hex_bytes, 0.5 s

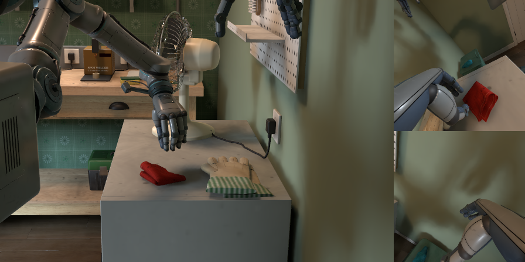R 96 76 867, 0 100 0, 100 0 4, 93, tips 15 -10 122, 21 103 119, 4 105 123, -13 105 119, -28 101 98. L -73 416 1339, 6 99 -13, -37 15 92, 28, tips 15 -26 122, 21 -69 123, 4 -69 123, -13 -70 119, -27 -72 108. Camera 501, 0 27 96, 100 -2 0

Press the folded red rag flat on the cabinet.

80080080080080080000080080080080080080080080080080080080080080080082C8217FC8B7859965B33800800800800800800800800800800800800800800800
